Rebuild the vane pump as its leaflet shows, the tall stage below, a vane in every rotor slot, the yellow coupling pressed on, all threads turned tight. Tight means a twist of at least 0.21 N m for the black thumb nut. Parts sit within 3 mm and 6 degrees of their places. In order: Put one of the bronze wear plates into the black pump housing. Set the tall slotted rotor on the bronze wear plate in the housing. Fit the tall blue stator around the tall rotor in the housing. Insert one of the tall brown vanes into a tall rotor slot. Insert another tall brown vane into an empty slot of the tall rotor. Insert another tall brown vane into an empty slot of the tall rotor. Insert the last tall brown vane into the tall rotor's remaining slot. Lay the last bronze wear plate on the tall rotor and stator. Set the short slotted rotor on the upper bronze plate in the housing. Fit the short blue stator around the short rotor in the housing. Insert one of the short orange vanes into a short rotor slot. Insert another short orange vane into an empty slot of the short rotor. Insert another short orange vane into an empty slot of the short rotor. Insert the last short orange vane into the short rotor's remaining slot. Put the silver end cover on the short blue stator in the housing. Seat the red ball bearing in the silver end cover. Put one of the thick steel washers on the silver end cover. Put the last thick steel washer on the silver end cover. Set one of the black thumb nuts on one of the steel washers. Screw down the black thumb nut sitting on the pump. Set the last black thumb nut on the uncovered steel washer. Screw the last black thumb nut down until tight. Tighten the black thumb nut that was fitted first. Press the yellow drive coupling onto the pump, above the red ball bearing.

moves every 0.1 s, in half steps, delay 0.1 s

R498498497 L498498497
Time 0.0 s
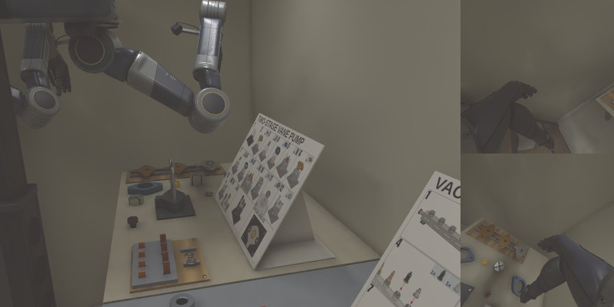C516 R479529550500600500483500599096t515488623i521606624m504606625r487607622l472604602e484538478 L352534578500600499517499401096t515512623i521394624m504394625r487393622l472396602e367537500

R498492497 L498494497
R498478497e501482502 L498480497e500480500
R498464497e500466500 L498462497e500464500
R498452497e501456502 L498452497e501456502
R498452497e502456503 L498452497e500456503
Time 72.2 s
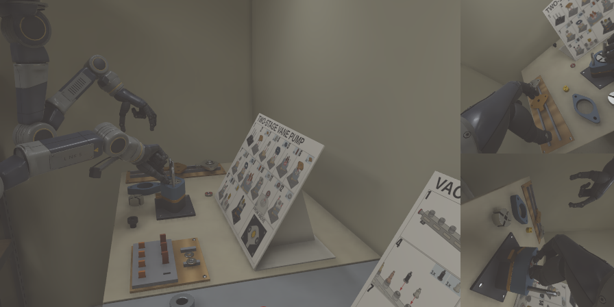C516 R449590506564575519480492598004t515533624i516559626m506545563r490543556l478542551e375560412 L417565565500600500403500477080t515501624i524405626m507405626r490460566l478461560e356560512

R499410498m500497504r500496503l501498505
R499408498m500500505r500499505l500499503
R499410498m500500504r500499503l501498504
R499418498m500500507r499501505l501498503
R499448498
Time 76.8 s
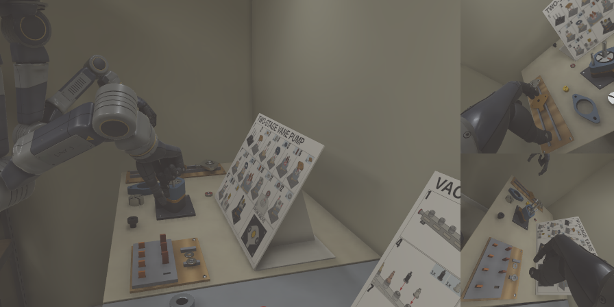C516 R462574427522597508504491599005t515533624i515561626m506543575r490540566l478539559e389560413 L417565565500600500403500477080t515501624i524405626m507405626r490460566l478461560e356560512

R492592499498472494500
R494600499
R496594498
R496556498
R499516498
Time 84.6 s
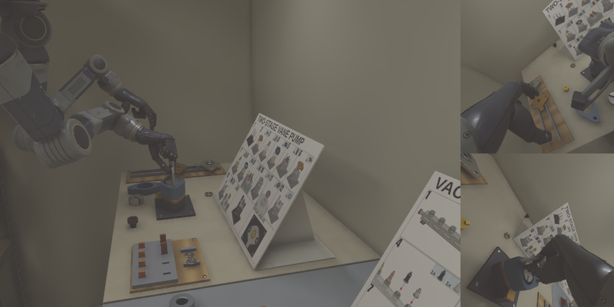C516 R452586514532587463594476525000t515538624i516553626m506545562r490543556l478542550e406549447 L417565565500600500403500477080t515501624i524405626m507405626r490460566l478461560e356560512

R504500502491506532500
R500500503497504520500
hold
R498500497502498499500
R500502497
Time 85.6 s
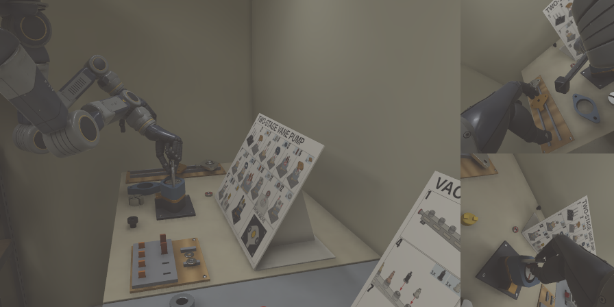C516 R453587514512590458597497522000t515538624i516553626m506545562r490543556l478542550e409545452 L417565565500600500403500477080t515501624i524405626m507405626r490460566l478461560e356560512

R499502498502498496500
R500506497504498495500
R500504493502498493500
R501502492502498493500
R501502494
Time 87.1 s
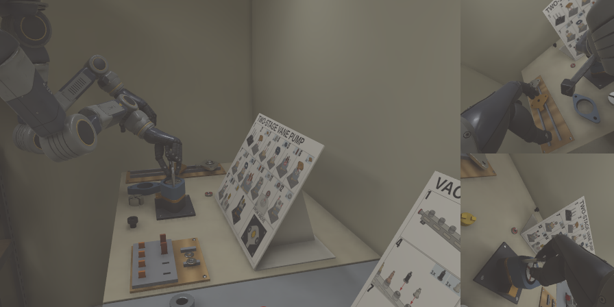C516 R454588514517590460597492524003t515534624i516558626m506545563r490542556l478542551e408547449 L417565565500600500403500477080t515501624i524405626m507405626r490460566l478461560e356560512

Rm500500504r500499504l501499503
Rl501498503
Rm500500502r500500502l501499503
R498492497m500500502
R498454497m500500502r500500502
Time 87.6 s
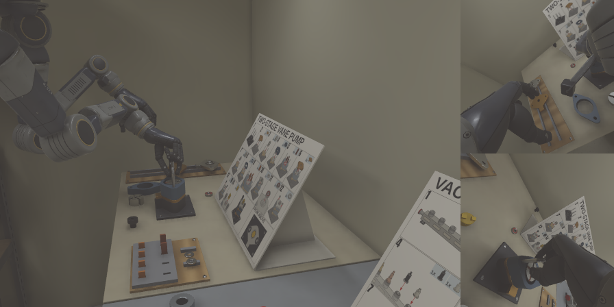C516 R454588514517590460597492524003t515534624i516560626m507544570r490541563l479539557e408547449 L417565565500600500403500477080t515501624i524405626m507405626r490460566l478461560e356560512

R499418496m500500502r500500502l500500501
R502412489500496500500m500500502
R504428479500488500500
R510470454500474500500m500500502
R518506428500460500500t500499500i500501499
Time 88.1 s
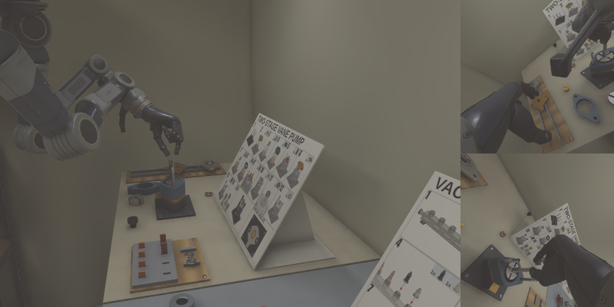C516 R454571512519590462596492528003t515534624i516560626m507544573r490541565l479539559e410546448 L417565565500600500403500477080t515501624i524405626m507405626r490460566l478461560e356560512

R522524410501450502500
R523528405501444502500i500502500
R519528403500442500500
R513524402500442500500
R510522407500448500500
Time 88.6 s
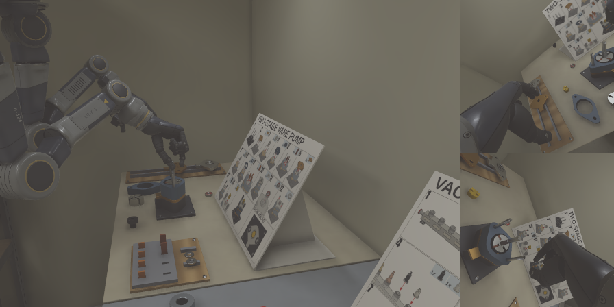C516 R461576489533591475572493569005t515533624i516561625m507544574r490541565l479539559e394559418 L417565565500600500403500477080t515501624i524405626m507405626r490460566l478461560e356560512

R506522412500452500500
R500522414500452500500
R497522414500452500500
R492522410500450500500
R486524405500448500500
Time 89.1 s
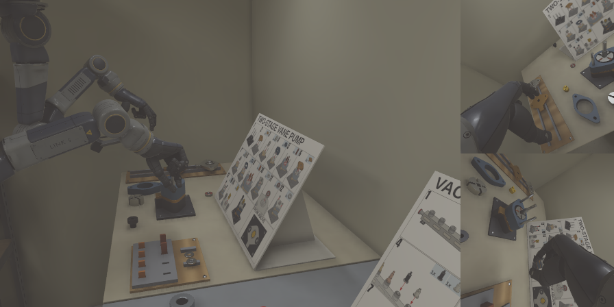C516 R462583462540591495528493596005t515533624i516561625m507544574r490541565l479539559e368559413 L417565565500600500403500477080t515501624i524405626m507405626r490460566l478461560e356560512

R484526404501446502500
R483532405500446503500
R485544418498452501500
R490568447501468502500
R492572473500484503500
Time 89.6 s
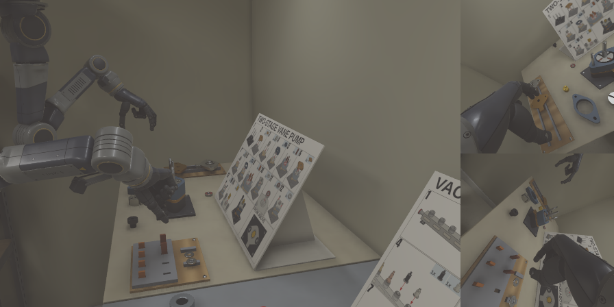C516 R459591440539591513486492599005t515533624i516561625m507544574r490541565l479539559e373560416 L417565565500600500403500477080t515501624i524405626m507405626r490460566l478461560e356560512

R494540489
R496508498498498501500
hold
hold
hold
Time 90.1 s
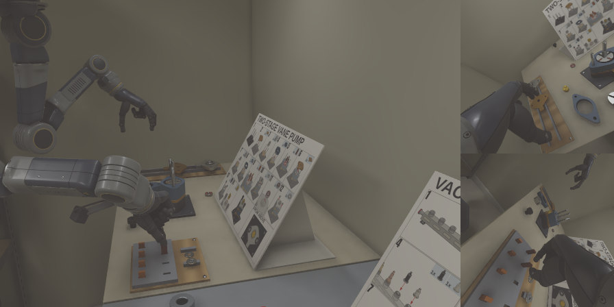C516 R458601436537592516479492597005t515533624i516561625m507544574r490541565l479539559e375560416 L417565565500600500403500477080t515501624i524405626m507405626r490460566l478461560e356560512

hold
R498512501499498498500
R497522502
R496520501500498500500
R497514500
hold
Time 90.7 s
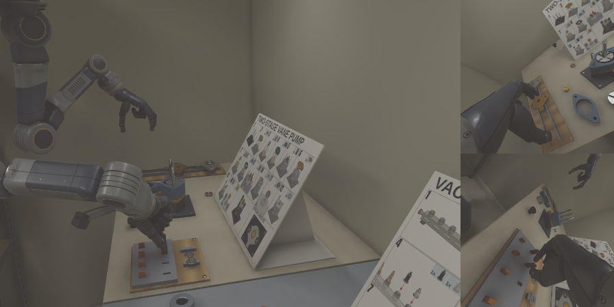C516 R458604437537592516477492597005t515533624i516561625m507544574r490541565l479539559e375560416 L417565565500600500403500477080t515501624i524405626m507405626r490460566l478461560e356560512

hold
Rt500504500i500496500
Ri500495500
Rt500504500i500495500
Rt500504500i500495500
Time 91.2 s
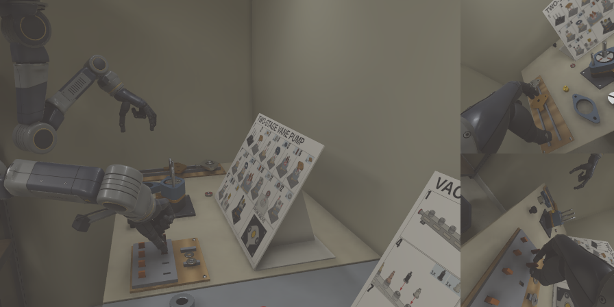C516 R458605437537592516477492597001t515535624i516559626m507544574r490541565l479539559e375560416 L417565565500600500403500477080t515501624i524405626m507405626r490460566l478461560e356560512

Rt500504500i501495500
Rt500504500i501494499
Rt501502499i501496498
Rt501507497i501492497m500499498r500500499l500501499
Rt501511495i502489495m500500497r500500497l501500497
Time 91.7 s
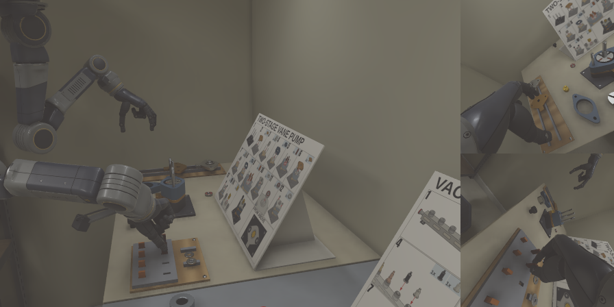C516 R458605437537592516477492597000t515538625i516554626m507544574r490541565l479539559e375560416 L417565565500600500403500477080t515501624i524405626m507405626r490460566l478461560e356560512

Rm500500497l501501497
Ri502489496m500500497r500500497
Rm500500497r500500497l501501498
Rt501510497m500500497l500500498
Rm500500497r500500497l500500498
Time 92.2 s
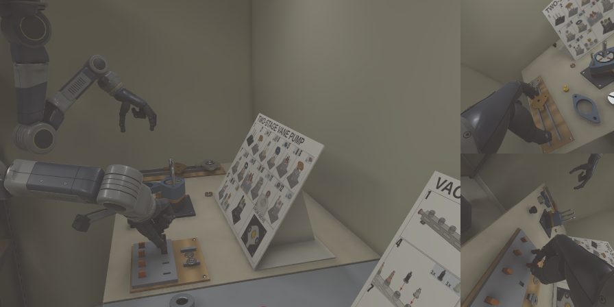C516 R458605437537592516477492597000t515538624i517554625m507544569r490541560l479540555e375560416 L417565565500600500403500477080t515501624i524405626m507405626r490460566l478461560e356560512

hold
R499496498m500500497r500501497l500501498
R499478498
R499460506500504500500m500500497r500501498l500501498
R498454534499522506500
R497454565497542510500
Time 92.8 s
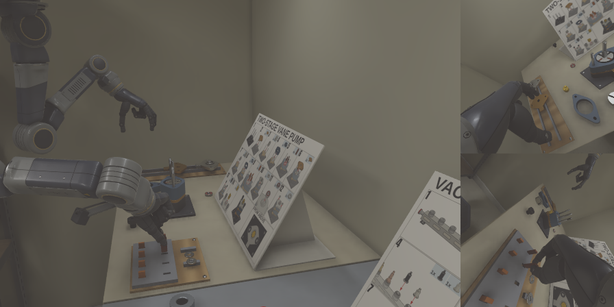C516 R458601437537592516478492597000t515538624i517553625m507544565r490542557l478541552e375560416 L417565565500600500403500477080t515501624i524405626m507405626r490460566l478461560e356560512

R499452584497554512500m500501498r500501499l500501499
R498448592497558512500
R499448591497558512500
R500450586498556511500
R500450583498556511500
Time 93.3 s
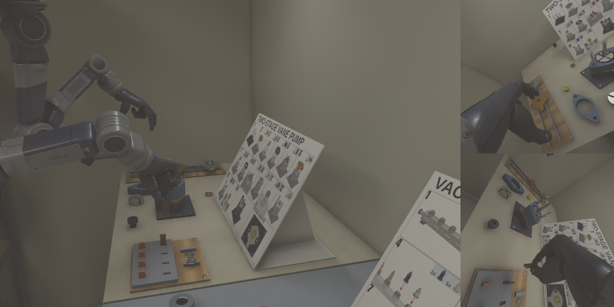C516 R458587459528596496527496596000t515538624i517553625m507545562r490543556l478542551e369559413 L417565565500600500403500477080t515501624i524405626m507405626r490460566l478461560e356560512

R500452583500554513500
R500450586500556513500
R501448590498560514500
R502450592498562514500
R502456589497562512500e620458587
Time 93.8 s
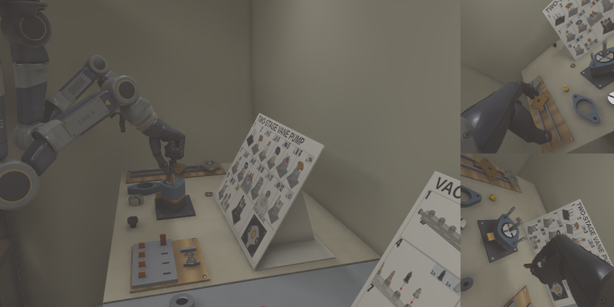C516 R458574482510598483573504569000t515538624i517553625m507545562r490543556l478542551e394559417 L417565565500600500403500477080t515501624i524405626m507405626r490460566l478461560e356560512

R501474580497556512500
R499504564498546511500
R497532542500530507500
R498548517501514502500
R498554501
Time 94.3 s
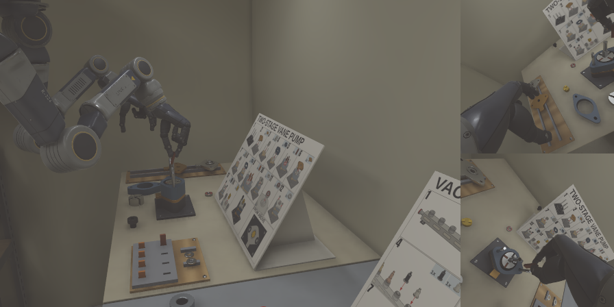C516 R457572502491597480595515529000t515538624i517553625m507545562r490543556l478542551e414550437 L417565565500600500403500477080t515501624i524405626m507405626r490460566l478461560e356560512

R498556497
R500544497t502511496
R499520498
R499504498
hold
